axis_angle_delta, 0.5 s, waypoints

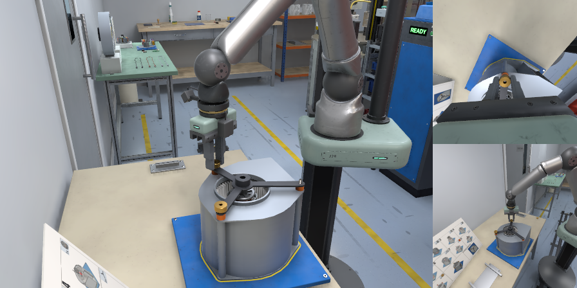R 410 -348 199, 0 0 -100, -84 54 0, 25. Base. Camera 1137 -239 586, -90 -13 -42, -13 99 -2

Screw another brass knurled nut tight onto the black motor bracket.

position: 0.0 0.0 0.0; rotation: 0.00 0.00 -1.00 67.5; gripper: 0.0
base: 0.0 0.0 0.0
